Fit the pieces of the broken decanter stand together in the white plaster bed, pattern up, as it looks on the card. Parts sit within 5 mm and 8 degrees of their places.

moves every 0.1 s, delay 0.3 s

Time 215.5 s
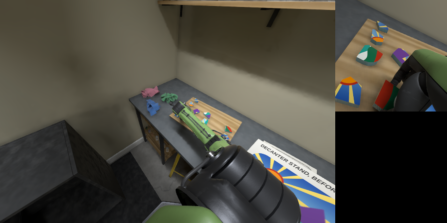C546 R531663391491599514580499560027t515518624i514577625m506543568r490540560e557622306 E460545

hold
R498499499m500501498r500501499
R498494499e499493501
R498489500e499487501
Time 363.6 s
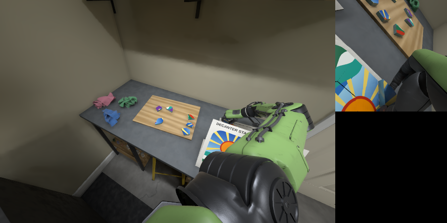C546 R605661375506597524406498533017t515525624i515569625m507545563r490543556e597572302 E460545

Rt500495500i500503500
Rt501495501
Rt501495501
hold
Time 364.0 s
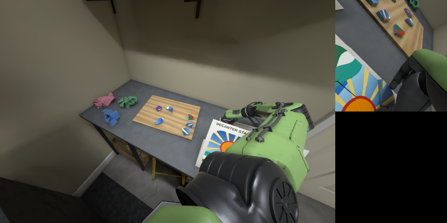C546 R605661375506597524406498533021t514523623i514573625m507545563r490543556e597572302 E460545

Rt501496500
R494491487t501496500
R494489486500500501500t502496500
R494484486498499502500
R493478487497499503500t500501500i500501500m500499502r500499502
R492478488497499502500m500499506r500499505
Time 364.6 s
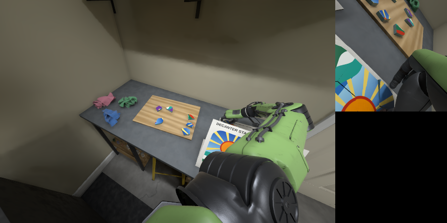C546 R605661375506597524406498533026t514519623i514575625m507545563r490543556e597572302 E460545

Rt499501501r500499505
Rm500500506r500499505
Ri501500500m499500506r500499505
Rt500501500i501499500m499500505r500498505
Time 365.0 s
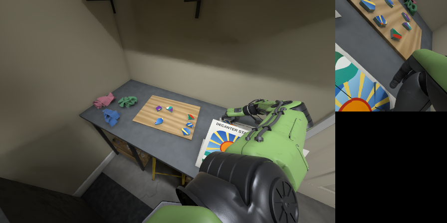C546 R605657375503598521405496532027t515518624i514576625m507544565r490542558e597571303 E460545

R492490489499502500500t500505500i501495500r500499503
R490488493498505500500i500495500
R487488496496509500500t500505500i500495500
R484491497494513501500t500504500i500495500
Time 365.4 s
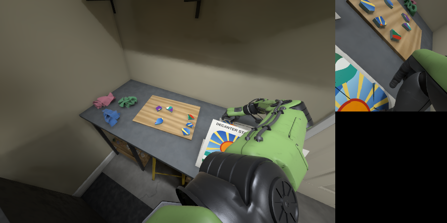C546 R605656375503598520405496532027t515518624i515576625m506544573r490541565e596571303 E460545

R482494496493515501500t500504500i500495500
R482496494494514502500t500504500i500495500
R483497491495512502500t500505500i500495500
R485496490497510502500t500505500i500495500
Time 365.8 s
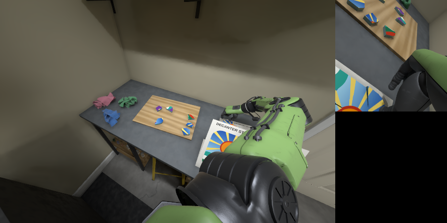C546 R603655378504599514410498543018t515523624i516570626m506544574r490540566e595569305 E460545

R488494489498506501500t500505500i500495500
Rt500504500i500494500
Rt499505500i500494500
Rt499505500i500494500
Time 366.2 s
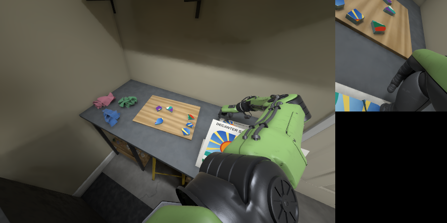C546 R598657379503600505419500558010t515529625i516564626m506544574r490540566e594567307 E460545

Rt500505500i501494500
R494491486t500505500i501494500
R494493486501501500500t500505500i501495500
R493498486502502499500t500505500
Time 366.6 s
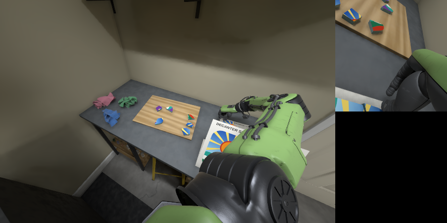C546 R598658380503600504420500560001t515534625i516557626m506544574r490540566e594567307 E460545

R493501486503502498500t500502499i500496499
R493501486503502497500t501507498i501493498m500500499r500500499
R495499486t501511496i501490496m501500497r500500497
R496496485502501499500t501513495i502488495
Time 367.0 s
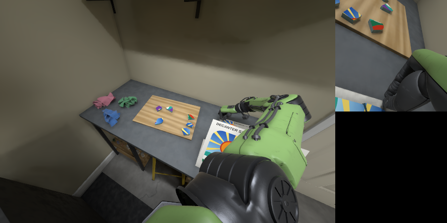C546 R598659380504600505421500561000t515539625i517551626m506544574r490540566e595568306 E460545

R498493485m500500497r500500497
R499490485m500500497r500500497
R499490485m500500497r500500497
Rm500500497r500500497
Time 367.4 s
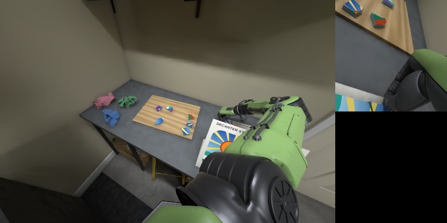C546 R598662379506599508422500562000t515540624i517550625m506544571r490540563e595569305 E460545

R495490486m500500497r500501497
R494489487500500500500t502511497m500500497
R493485487499499500500m500500497r500501498
R493478488497498502500m500500497r500501498
